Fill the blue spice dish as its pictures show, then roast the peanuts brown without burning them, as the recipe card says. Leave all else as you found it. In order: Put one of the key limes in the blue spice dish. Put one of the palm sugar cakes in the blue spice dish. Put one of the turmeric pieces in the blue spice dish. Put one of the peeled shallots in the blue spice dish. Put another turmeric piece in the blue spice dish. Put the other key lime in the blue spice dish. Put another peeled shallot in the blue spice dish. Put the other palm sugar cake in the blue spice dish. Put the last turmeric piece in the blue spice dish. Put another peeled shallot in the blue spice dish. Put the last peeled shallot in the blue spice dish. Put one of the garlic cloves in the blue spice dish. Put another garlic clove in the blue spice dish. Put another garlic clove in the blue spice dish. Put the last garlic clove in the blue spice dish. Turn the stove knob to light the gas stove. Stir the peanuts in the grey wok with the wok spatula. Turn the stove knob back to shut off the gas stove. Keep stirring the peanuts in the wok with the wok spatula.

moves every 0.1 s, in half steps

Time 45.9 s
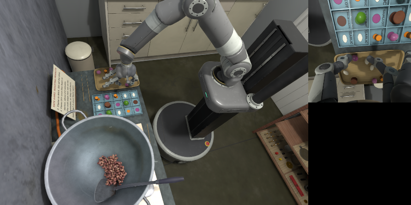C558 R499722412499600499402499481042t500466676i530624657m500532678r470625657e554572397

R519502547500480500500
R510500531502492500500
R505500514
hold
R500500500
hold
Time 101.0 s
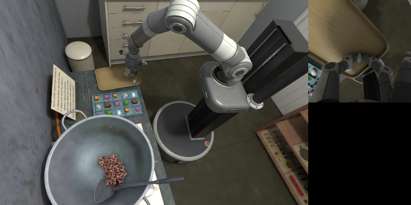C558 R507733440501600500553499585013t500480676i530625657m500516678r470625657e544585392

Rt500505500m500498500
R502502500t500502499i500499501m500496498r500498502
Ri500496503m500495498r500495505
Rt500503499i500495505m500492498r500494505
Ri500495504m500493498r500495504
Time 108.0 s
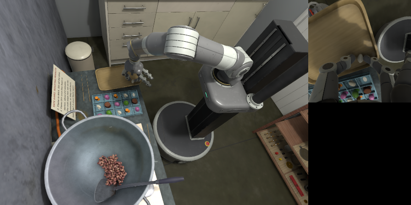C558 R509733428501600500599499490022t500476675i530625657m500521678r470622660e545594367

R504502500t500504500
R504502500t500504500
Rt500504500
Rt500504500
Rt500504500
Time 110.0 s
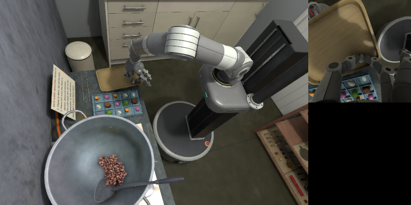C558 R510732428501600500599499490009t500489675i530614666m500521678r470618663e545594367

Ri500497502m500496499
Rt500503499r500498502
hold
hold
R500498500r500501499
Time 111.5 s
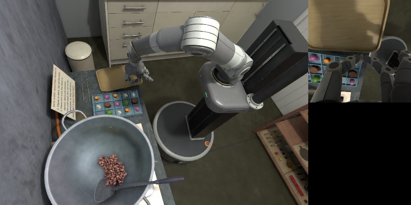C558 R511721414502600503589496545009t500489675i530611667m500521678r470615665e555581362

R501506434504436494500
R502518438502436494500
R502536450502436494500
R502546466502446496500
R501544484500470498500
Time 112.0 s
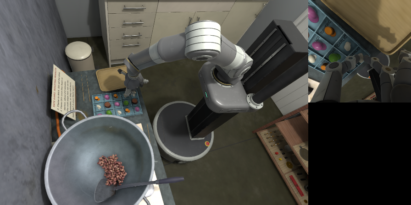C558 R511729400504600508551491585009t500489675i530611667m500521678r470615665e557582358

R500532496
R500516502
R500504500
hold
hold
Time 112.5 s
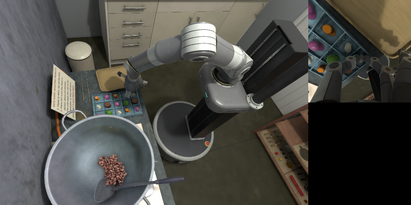C558 R511732400504600507550492586007t500490675i530611667m500520678r470615665e554584358

Rt500501500m500498500r500501499
R500498500t500501500m500499500r500501500
Rt500499500m500501500
Rt500497500m500503500r500501499
Rt500496500m500504500r500500501
Rt500495500m500505500r500501500
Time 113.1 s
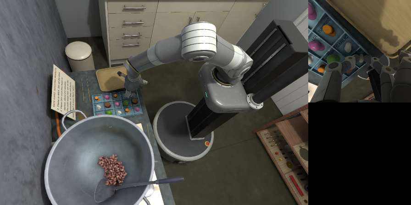C558 R511732400504600507551492586011t500488675i530611667m500522678r470615665e554584358

hold
R500498502m500504500
R500492500m500504500e500494496
R500480500t500498500m500504500e500484496
R500470500t500494500i500504497m500500501r500503498e500470498
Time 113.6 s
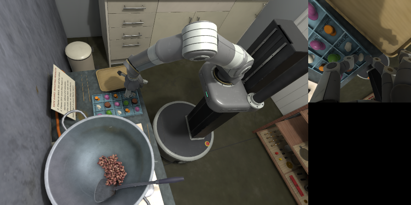C558 R511730401504600507551492586019t500484675i530611667m500527678r470615665e555582358

R500460500t500493500i500509494m500497500r500506495e500460500
R500450500i500511492m500494500r500507494e504454500
R500448500i500508493m500495500e506454498
R500456500i500504496e502458500
R500462500i500505496r500505496e500460500
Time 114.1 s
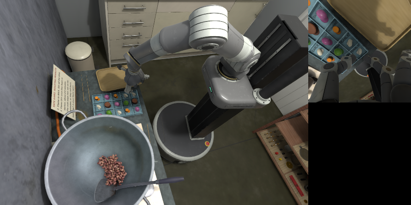C558 R511717400504600507551492586021t500478675i530619662m500522678r470620661e556570358

R500464500i500505496r500505496e498464500
R500462500i500505496e498462500
R500460500e498460500
R500456500e500458500
R500458500r500502498e500458500
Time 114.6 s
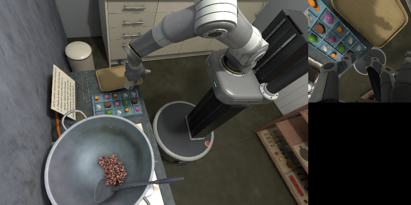C558 R511705400504600507551492586020t500477675i530625657m500521678r470623659e555558358

R500460500e500460500
R500462500e498462500
R500460500e500460500
R500458500r500503497e500460500
R502460500e500460500
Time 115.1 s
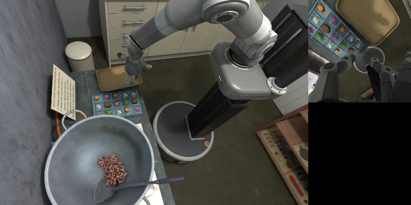C558 R511694400504600507551492586020t500477675i530625657m500521678r470623659e555547358

R500466500e498464500
R500474500e494470500
R500484500e494480500
Re498492500
hold
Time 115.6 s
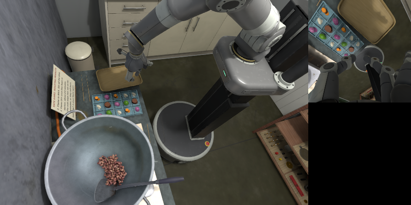C558 R511688400504600507551492586020t500477675i530625657m500521678r470622659e554541358

hold
hold
hold
Rt500498502i500499501m500502501r500503498
Rt500484506i500493506m500515505r500496503
Rt500460508i500481514m500536506r500483512
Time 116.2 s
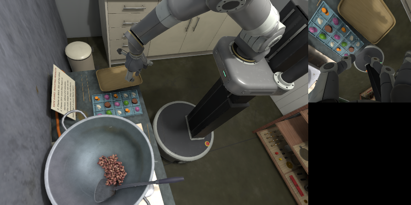C558 R511688400504600507551492586028t500474677i530623658m500525680r470622659e554540358

Rt500442502i500475517m500553503r500473518
Rt500446495i500475514m500551496r500473515
Rt500465493i500482509m500536493r500482509
Rt500479493
hold
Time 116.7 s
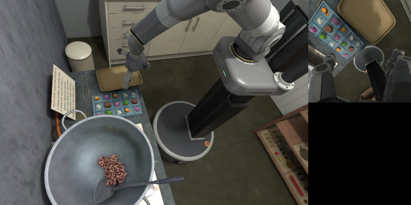C558 R511688400504600507551492586152t500412678i530592677m500588679r470592678e555540358

Rt500494498m500503499
Rt500500498i500500499m500500499r500513494
Rt500507502i500489503m500486504r500518491
Rt500514505i500481506m500481506r500518490
Rt500517506i500481506m500481505r500512493
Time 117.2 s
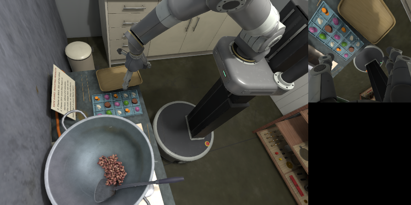C558 R511688400504600507551492586143t500413677i530582680m500579681r470607670e555540358

Ri500481504m500481504
Rt500509502i500480503m500486502
Rt500506501i500482502m500488501
Rt500506501i500485501m500492500
Rt500507500i500489499m500494499r500500499
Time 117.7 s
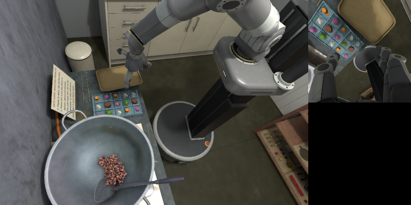C558 R511688400504600507551492586108t500427682i530556686m500559685r470613666e555540358

Rt500507500i500492499m500494499
Rt500508500i500493499m500495499r500500499
Rt500510499i500493498m500494498
Rt500511499i500494498m500494498
Rt500511498i500494498m500494498
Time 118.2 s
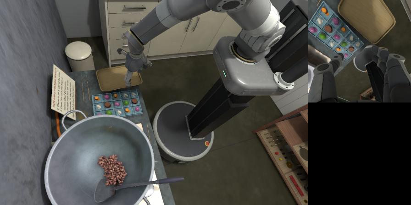C558 R511688400504600507551492586084t500441682i530541683m500548683r470613666e555540358

Rt500512498i500494498m500494498e503508486
Rt500512497i500494498m500494498e504516474
R500500500502498500500t500512496i500495497m500494497e504516474
R500504496508480505500t500510496i500495497m500494497e511500481
R497510490515462513500t500507497i500496497m500496498
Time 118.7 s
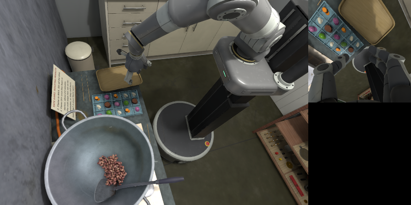C558 R511689400502599510545490589057t500458677i530533679m500538679r470613666e556542353

R497520482517452519500
R496532476515450519500
R498532478513454517500
R501526480511460515500
R501524480511464515500e469486594
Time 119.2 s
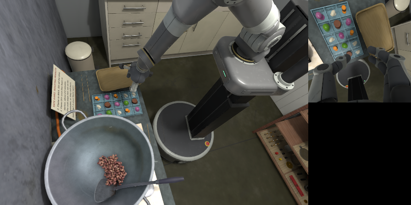C558 R510696395480596520505481598052t500461676i530530678m500537678r470613666e554537364

R500526474513458517500e469510564
R501532462516452521500e467528541
R505532458516450525500e469544510
R509532459518450525500e475554482
R515530455518452525500e479564459
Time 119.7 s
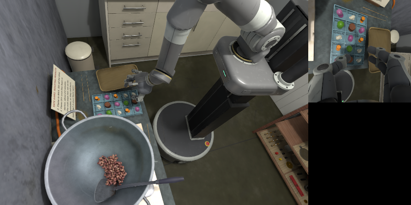C558 R510704385453586519468463587052t500461676i530530678m500537678r470613666e546546370

R519528453520452527500
R520526450522452528500
R525522452522454528500
R528518450524456528500
R530516448524456530500
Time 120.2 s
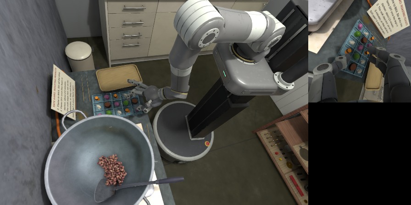C558 R516710371427568507447437557052t500461676i530530678m500537678r470613666e546567350

R534514443526456532500
R540512439526458532500
R544510437527460534500
R545506435529460534500
R549506430531460534500
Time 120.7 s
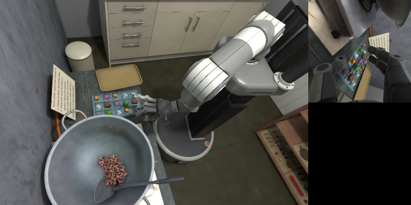C558 R527712353411544488454413517052t500461676i530530678m500537678r470613666e561593326

R551506426531460534500
R553506426530462532500e588568445
R553506424530462532500e581556456
R549510422532462530500
R545516423534462528500
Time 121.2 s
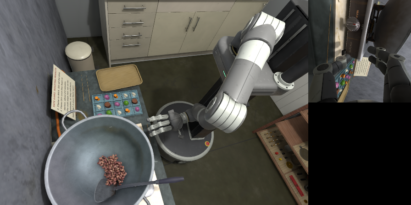C558 R541714331410524464483404477052t500461676i530530678m500537678r470613666e584610312

R535522425534460524500
R521526434534460522500e524526496
R496526450531462518500e477516516
R478526468525468512500e446508528
R481514485514480505500e461504521
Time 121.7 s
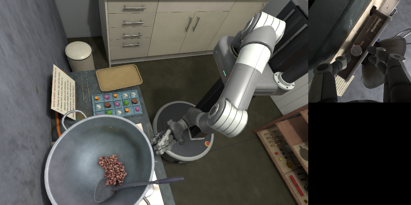C558 R544721314422522441515416448052t500461676i530530678m500537678r470613666e586617313

R492504497e486500507
Re496498502
hold
R496500502500500500500
R480506495
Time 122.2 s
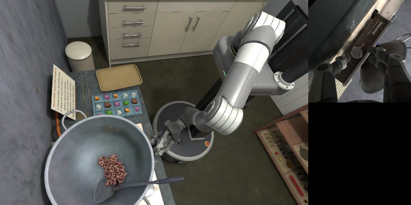C558 R543721313424523439517417447052t500461676i530530678m500537678r470613666e584616314

R465512490
R469510490
R482506495
R492502499
hold
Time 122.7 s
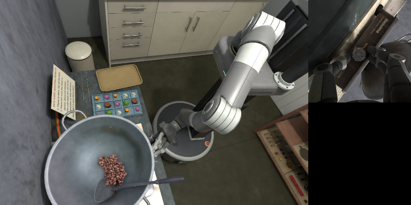C558 R537723311424523439518417447052t500461676i530530678m500537678r470613666e583617315

hold
Rt500511500i500490501m500490500
R500500500t500516502i500486497m500490501
Rt500516502i500485497m500490501
Rt500516500i500485495m500489499
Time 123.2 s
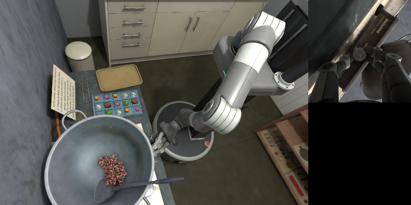C558 R537724312424523439517417447032t500471678i530522677m500527679r470613666e583617315

Rt500518499i500484494m500488499
Rt500520497i500483493m500487498
hold
Rm500487497
hold
Rt500519495
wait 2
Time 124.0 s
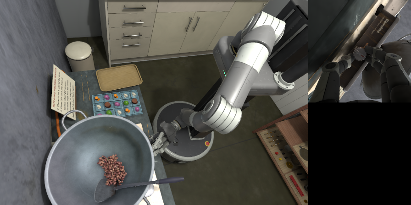C558 R537724312424524440516417447029t500473680i530522677m500525680r470613666e583617315

R497494492527498510500
R497490488558498520500
R499490486568498523500
R499492484568498523500
R499494484568498521500
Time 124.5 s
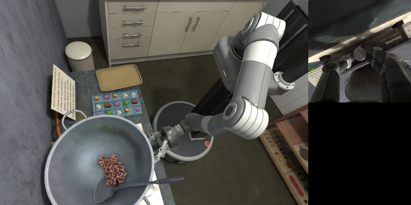C558 R538722310419538456528459413029t500473680i530523677m500526680r470613666e593604307

R499496484566498521500e554458476
R501498484564498521500e555472480
R499500484564498521500
R499502484566498519500
R499504486566500519500
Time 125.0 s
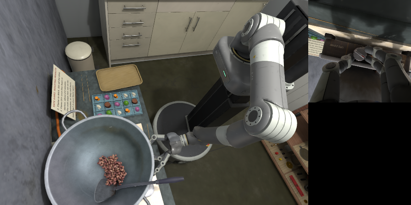C558 R539722308411541481530523407029t500473680i530523677m500526680r470613666e606597302

R499506486564500519500e518510497
R499508488564498519500e510522499
R497506492543498513500
R496504496516498503500
hold
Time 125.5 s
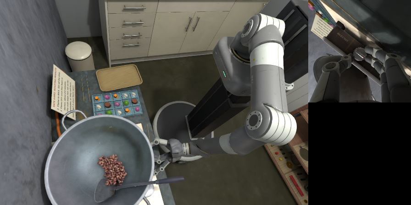C558 R539722306406534496525558422029t500473680i530522677m500525680r470613666e609600302

hold
Rt500485499i500511500m500506500
Rt500485498i500509499m500510500
R496502500t500487497i500509499m500512500
Rt500485497i500509500m500507500
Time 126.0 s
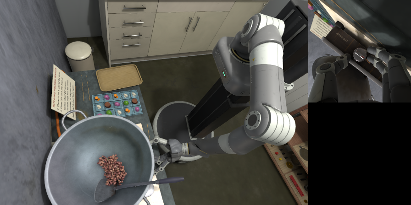C558 R539723306406535495525558423051t500461678i530531676m500535680r470613666e609600302

Rt500496498i500504501m500500499
Rt500502498i500501501m500497498
Rt500506499
Rt500506499i500498501m500498499
hold
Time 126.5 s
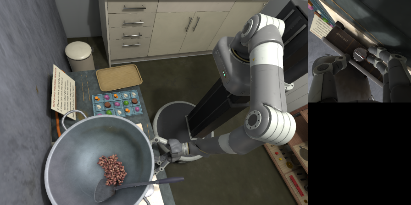C558 R539723306406535495526558423048t500462676i530533678m500533678r470613666e609600302

hold
hold
R525490508496500498500t500503500m500501500r500473513
R545480515489498493500r500466513
R541482513474494480500t500502500
R523490508460492467500r500483503
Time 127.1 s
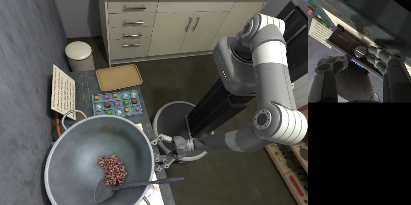C558 R546720308410541489532547418045t500464676i530533678m500533678r470583678e612594301

R512492505453490461500r500488500e447448512
R510492501451490459500r500489500
R512490497451490459500r500489500
R512488495451490459500r500489500
R512484493451488459500r500489500
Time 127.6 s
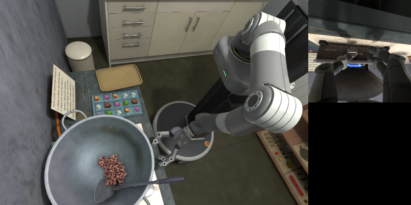C558 R550718307431559458547492412045t500465676i530533678m500533678r470565678e594582306

R513482489449488460500r500489500
R515476485449488460500r500489500
R513472483451488459500r500489500
R513466479451486459500r500488500
R512460475451486459500r500488500
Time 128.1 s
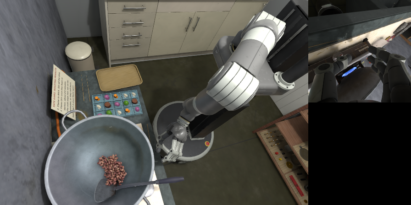C558 R555710302460553425541437433045t500465676i530533678m500534678r470549678e569582320

R512454471451486459500r500488500
R512448467451486457500r500488500
R507442463451486457500t500504499i500499499m500498499r500501499
R503436462453486457500t500500499i500501500m500499500r500495500
R497434462453484457500t500499500i500501500e456510557
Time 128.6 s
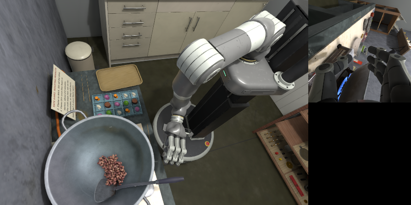C558 R559695292486525404513405473043t500466675i530532678m500533678r470538678e551582338

R491434463453484455500t500498500r500495500
R485440465455484455500
R478448468455486457500
R480462467457488461500
R486478469464490469500
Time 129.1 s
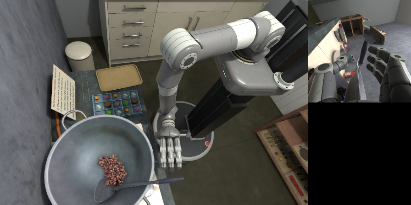C558 R556679282501486401473405513045t500465676i530533678m500533678r470533678e540591354

R491490483479494481500
R496496496492498495500
hold
hold
R500490478500500498500t500503500i500496500m500495500r500496500e507490483
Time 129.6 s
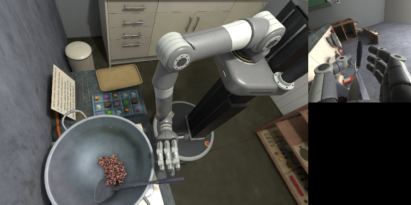C558 R555677280502476403465409522045t500464676i530533678m500533678r470533678e539597358

R501482458t500504500i500495500m500494500r500495500e514484469
R503486460t500504500i500495500m500494500r500495500e510490477
R502494478t500504500i500495500m500494500r500495500e505498490
R499496492t500504500i500495500m500494500r500495500
Rt500504500i500495500m500494499r500495500
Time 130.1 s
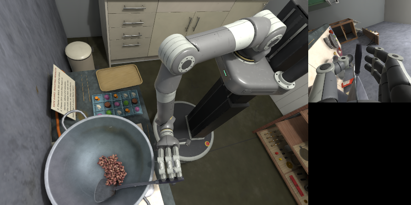C558 R555674272502476403464409522031t500470675i530526678m500524678r470526678e541594353

Rt500504501i500495500m500494500r500495500
Rt500504500i500495500m500495500r500495500
Rt500504500i500495500m500495500r500495500
Rt500505500i500495500m500495500r500495500
Rt500505500i500495500m500495500r500495500
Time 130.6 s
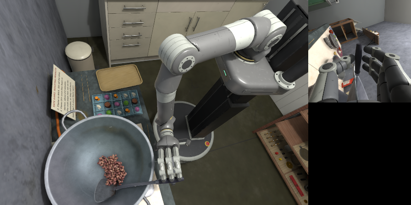C558 R555674272502476403464409522018t500475676i530519678m500516678r470519678e541594353

Rt500505500i500495500m500495500r500495500
Rt500499500i500495500m500495500r500495500
Rt500499500i500495500m500499500r500495500
Ri500495500r500495500
Ri500500499r500495500
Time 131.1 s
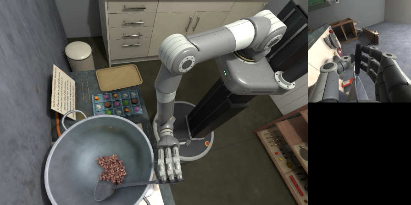C558 R555674272502476403464409522014t500476676i530513679m500513679r470513678e541594353

Rt500506498i500497498m500496498r500498499
Rt500518493i500491496m500490496r500492496
Rt500528487i500485494m500484493r500487493
Rt500530486i500484494m500483493r500484493
Rt500529486
